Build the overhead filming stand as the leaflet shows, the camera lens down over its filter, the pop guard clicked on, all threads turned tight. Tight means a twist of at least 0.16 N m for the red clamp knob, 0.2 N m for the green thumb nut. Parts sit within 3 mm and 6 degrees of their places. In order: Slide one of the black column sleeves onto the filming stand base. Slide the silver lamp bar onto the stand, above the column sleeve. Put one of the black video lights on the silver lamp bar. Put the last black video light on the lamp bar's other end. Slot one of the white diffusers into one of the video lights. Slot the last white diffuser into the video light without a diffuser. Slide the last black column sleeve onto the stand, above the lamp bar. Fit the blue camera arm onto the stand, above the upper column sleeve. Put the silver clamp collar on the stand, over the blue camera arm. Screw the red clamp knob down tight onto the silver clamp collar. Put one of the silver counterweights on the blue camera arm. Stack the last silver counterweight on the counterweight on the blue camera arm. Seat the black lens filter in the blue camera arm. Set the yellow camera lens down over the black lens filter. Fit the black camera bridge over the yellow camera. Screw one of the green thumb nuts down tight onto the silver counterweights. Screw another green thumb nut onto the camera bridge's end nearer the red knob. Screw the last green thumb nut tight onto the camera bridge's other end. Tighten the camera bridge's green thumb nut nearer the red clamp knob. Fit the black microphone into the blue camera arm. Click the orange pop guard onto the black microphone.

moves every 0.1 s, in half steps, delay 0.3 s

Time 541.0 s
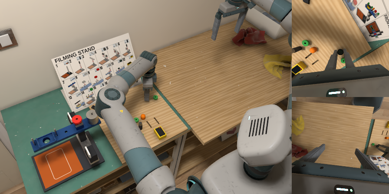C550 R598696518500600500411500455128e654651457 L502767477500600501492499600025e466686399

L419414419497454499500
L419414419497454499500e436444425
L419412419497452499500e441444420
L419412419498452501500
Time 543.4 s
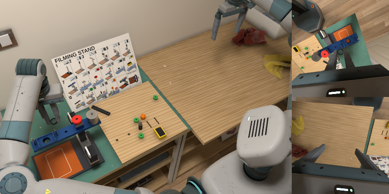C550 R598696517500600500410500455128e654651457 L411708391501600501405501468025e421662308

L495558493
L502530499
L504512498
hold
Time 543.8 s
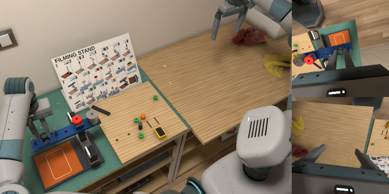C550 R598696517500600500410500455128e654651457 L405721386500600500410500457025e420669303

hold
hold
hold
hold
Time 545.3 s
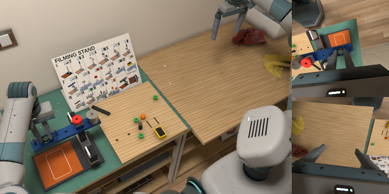C550 R598696517500600500411500455128e654651457 L406724386500600500410500457025e419670303

L502506499501500502500
hold
hold
hold
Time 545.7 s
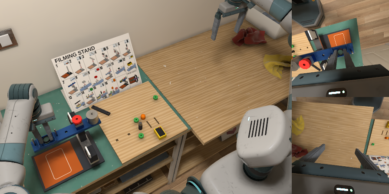C550 R598695517500600500411500455128e654651457 L405726386500600500410500457025e419670302

L501494497
L501486497
L501478497
L502476499
L504480498
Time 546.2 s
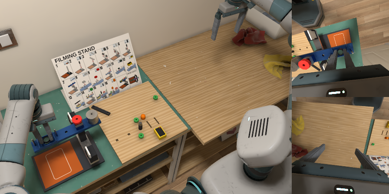C550 R598696517500600500410500455128e654651457 L405725386500600500410500457025e419670302

hold
hold
hold
L502506499
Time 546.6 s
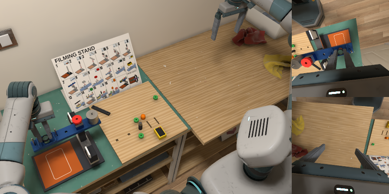C550 R598696517500600500411500455128e654651457 L405722386500600500410500457025e419669302

L502512499499500498500
L502518499
L502516499
L502512499
hold
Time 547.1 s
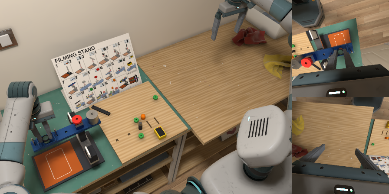C550 R598696517500600500411500455128e654651457 L405724386500600500410500457025e419670303

hold
hold
L501492497
L501486497
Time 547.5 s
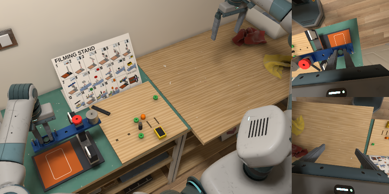C550 R598696517500600500411500455128e654651457 L405726386500600500410500457025e419670303

L502480499
L504478498
L504482498
hold
hold
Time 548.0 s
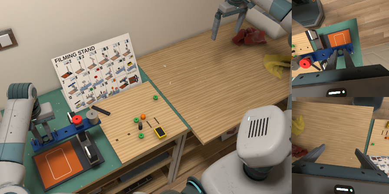C550 R598696517500600500410500455128e654651457 L405724386501600500410500457025e419670303

hold
L502504499
L502512499
L501518497498500501500
L501518497
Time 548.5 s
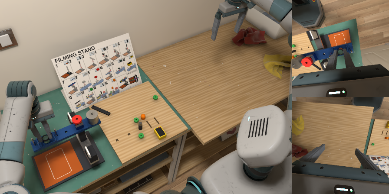C550 R598696517500600500411500455128e654651457 L405722386500600500410500457025e419669303

hold
hold
hold
hold
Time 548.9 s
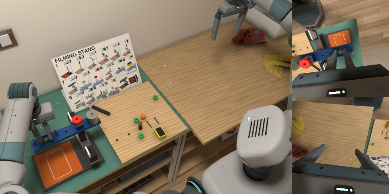C550 R598696517500600500411500455128e654651457 L405726386500600499410500457025e419671303

L502494499
L502488499
L502480499
L502476499
L502480499
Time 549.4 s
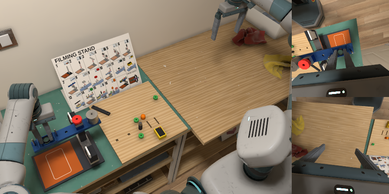C550 R598696517500600500411500455128e654651457 L405726386500600499410500457025e419670303

hold
hold
hold
L502506499
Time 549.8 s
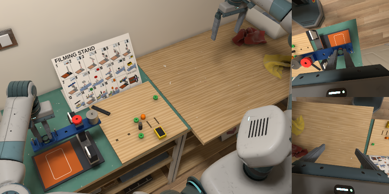C550 R598696517500600500411500455128e654651457 L405722386500600499410500457025e419669304

L504512498
L503518497e500500500
L501516497
L501510497
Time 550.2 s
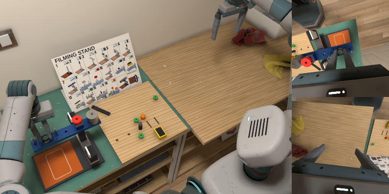C550 R598696517500600500411500455128e654651457 L405723386500600499410500457025e419670304

hold
hold
hold
L502494499
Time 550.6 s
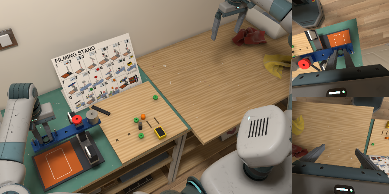C550 R598696517500600500411500455128e654651457 L405726386500600499410500457025e419670303

L502486499
L502480499
L504476498
L504482498
hold
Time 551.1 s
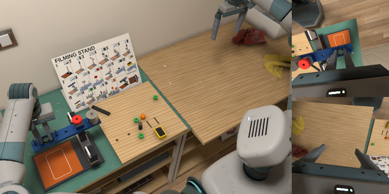C550 R598696517500600500410500455128e654651457 L405725386500600499410500457025e419669303

hold
hold
L502504499
L502512499
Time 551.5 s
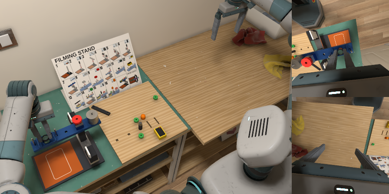C550 R598696517500600500411500455128e654651457 L405722386500600499410500457025e419669303

L502518499
L501518497
hold
hold
hold
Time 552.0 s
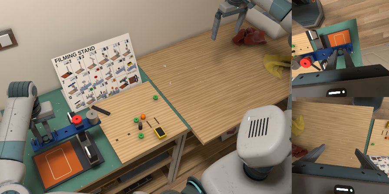C550 R598696517500600500411500455128e654651457 L405725386500600499410500457025e419670303

hold
L502494499
L502488499
L502480499
L504476498
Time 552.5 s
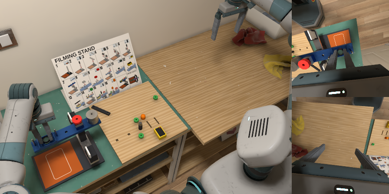C550 R598696517500600500411500455128e654651457 L405726386500600499410500457025e419670303

L504480498
hold
hold
hold
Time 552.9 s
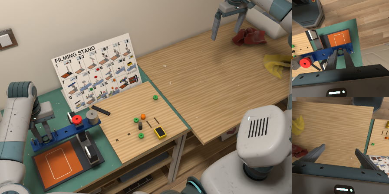C550 R598696517500600500411500455128e654651457 L405723386500600499410500457025e419669303

L503500497499500498500
L504502494
L502506495
L503512497
L501516497
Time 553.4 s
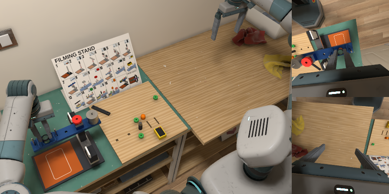C550 R598696517500600500411500455128e654651457 L405722386501600499410500457025e419669304

L501516497
L501510497
hold
hold
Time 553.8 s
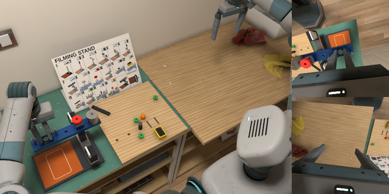C550 R598696517500600500411500455128e654651457 L405725386501600498410500457025e419670303

hold
L504498498500500500510
L504498498500500500505
hold
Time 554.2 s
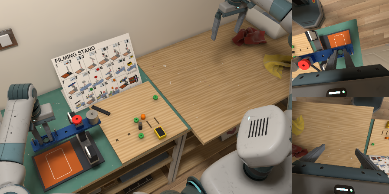C550 R598696517500600500411500455128e654651457 L405726386501600499410500457025e419671303

hold
hold
hold
hold
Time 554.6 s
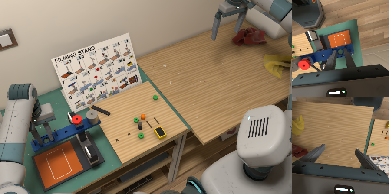C550 R598696517500600500411500455128e654651457 L406726386501600499410500457030e419671303

hold
L502484499
L502466499
L502434499e508468514
L509410501
L537406511
L569420521500498500500
L601448534
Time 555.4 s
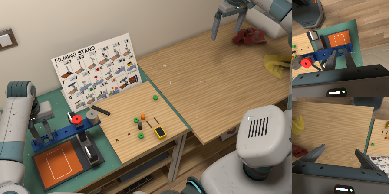C550 R598696517500600500410500455128e654651457 L405719386501600499410501457030e420667304

L620472539500498500525e512464538
L630488544500498500500e513462542
L633494545e515462548
L635496544500498500500e517464556
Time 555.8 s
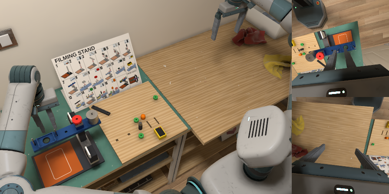C550 R598695517500600500410500455128e654651457 L417707390501600499410500456030e422661309

L635500544e518464560
L635508544502498499500e521466567
L632518543e521472571
L625538541e520480574
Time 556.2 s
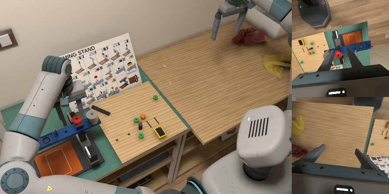C550 R598696517500600500410500455128e654651457 L440706397500600499410499455055e425654317

L617558538501498497500e519488577
L610576537e518500579
L605586534e519506583
L603590533e521512587
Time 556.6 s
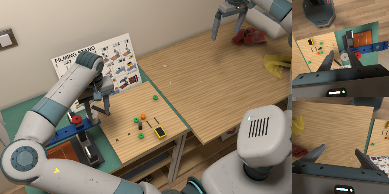C550 R598696517500600500411500455128e654651457 L462710405499600499411499455055e429649329

L600592532e525514591
L600594532502498499500e529518596
L600594532e535520600
L600594532e541526604
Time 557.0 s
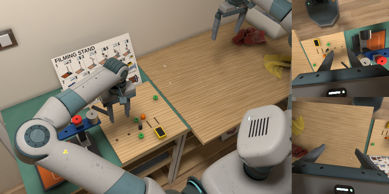C550 R598696517500600500411500455128e654651457 L480725411500600499411499454055e433649344

L600594532e545530605
L597594531e551536607
L597592529502498499500e556540604
L592588529e556544598
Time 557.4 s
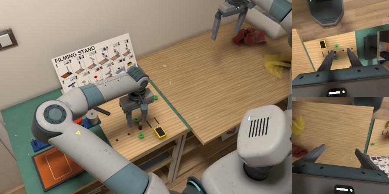C550 R598696517500600500411500455128e654651457 L497741417499600499412499453055e440653362

L582582527e553546586
L563562522e542538565
L542542513e528528542
L524522505e513514521
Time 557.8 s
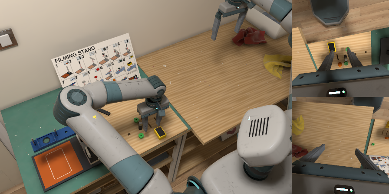C550 R598696517500600500411500455128e654651457 L514757422499600499412499452055e450659379

hold
L501502497502500499500
hold
hold
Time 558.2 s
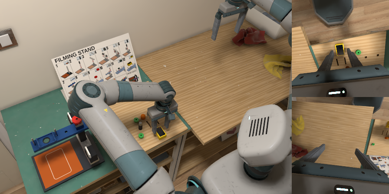C550 R598696517500600500411500455128e654651457 L521765425499600500412499452055e455662385

hold
hold
L498498496
L497498497
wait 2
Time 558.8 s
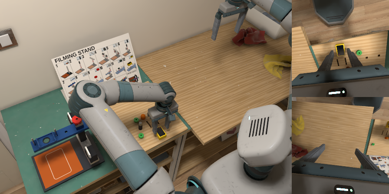C550 R598696517500600500410500455128e654651457 L521765425500600500412500452055e455662385

hold
L499506498
L499516498
L498530496
L498536496
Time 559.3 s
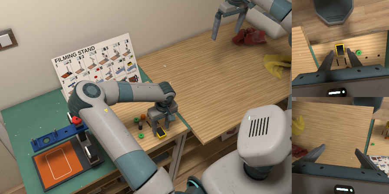C550 R598696517500600500411500455128e654651457 L521765425500600500412500452055e454663384

L499536498
L499528498
L499518498
hold
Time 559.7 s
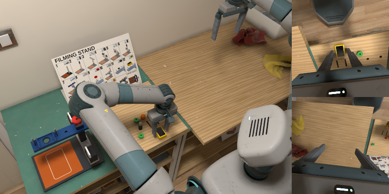C550 R598696517500600500411500455128e654651457 L521770425500600500412500452055e454666386

hold
hold
L498498496500500500460
L498498496500498500460
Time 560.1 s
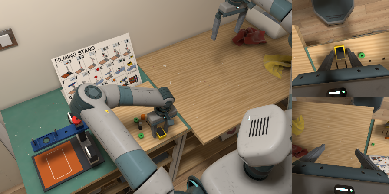C550 R598696517500600500411500455128e654651457 L521773425500600500412500452055e454668387

L499498498500498500460
L499498498502500499490
L499498498502500499490
L499498498500500500490
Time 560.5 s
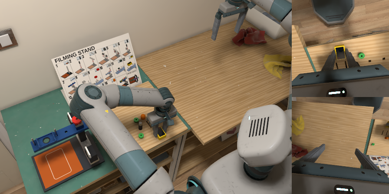C550 R598696517500600500411500455128e654651457 L521773425500600500412500452039e454668387

L499498498500500500500
hold
hold
hold
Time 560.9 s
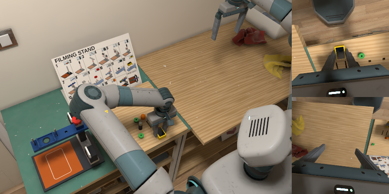C550 R598696517500600500411500455128e654651457 L521773425500600500412500452039e454668387

hold
L498486496
L493472494500498500500
L478448489500492500500
L458428483500484500500e469454450
L438414476500474500500e456448430
L423406471500468500500e450446415
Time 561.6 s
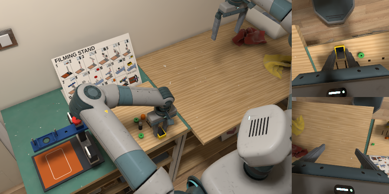C550 R598696518500600500411500455128e654651457 L520771425500600500413500451039e453666385

L415404468499466498500e446454406
L413404467500466500500e450456404
L411406468498464501500e456458404
L411406468498464501500
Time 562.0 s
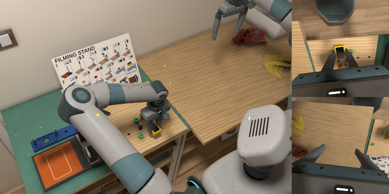C550 R598696517500600500411500455128e654651457 L509756421500600501421500438039e445656370

L411406468498464501500
L411406468498464501500
L410406466498464501500
L410406466500464500500
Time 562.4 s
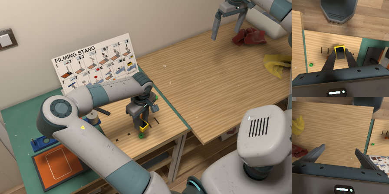C550 R598696517500600500410500455128e654651457 L494740416500600500436501423039e437649353

L410406466500464500500e485478417
L411406468500464500500
L410408466499462503500
L408412466499462503500
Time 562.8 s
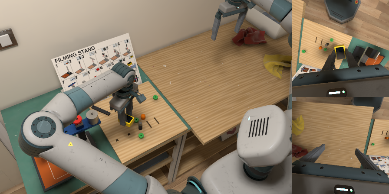C550 R598696517500600500411500455128e654651457 L478724411501600501454501411039e432646336

L398432462499458503500
L388454460498456501500e486510441
L380478456498452501500e483518442
L376492456498450501500e482524447
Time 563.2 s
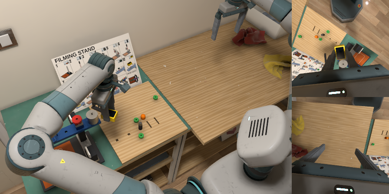C550 R598696517500600500411500455128e654651457 L462708405501600501475501403039e430644324

L375500454499450503500e484528450
L376504456499450503500e485530454
L376504456499450503500e487528462
L376506456499448503500e488526470
